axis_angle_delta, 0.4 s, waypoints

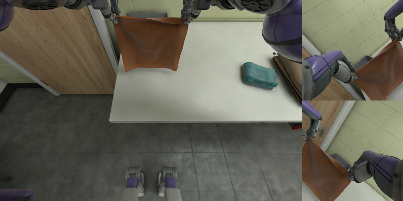R 541 -103 1065, 40 9 -91, 89 21 41, 0, tips 16 37 125, 22 51 126, 8 51 126, -12 47 121. L 542 105 1066, 40 -9 -91, -89 20 -41, 0, tips 15 -37 125, 22 -52 126, 2 -49 126, -12 -47 122. Base. Head 0 62. Camera 163 0 1253, 47 0 -88, 0 -100 0

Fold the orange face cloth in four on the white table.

right position: 1.9 -0.5 4.5; rotation: 0.20 -0.95 -0.23 3.8; thumb: 0.5 4.3 -2.5; index: -0.5 -2.6 -1.4; middle: -0.3 -1.2 -0.7; ring: 0.0 0.0 0.0
left position: 1.9 -0.3 4.6; rotation: -0.20 -0.96 0.22 3.9; thumb: 0.6 -4.2 -2.3; index: -0.4 2.8 -1.4; middle: 0.4 1.3 -0.7; ring: 0.0 -0.1 0.0
base: 0.0 0.0 0.0
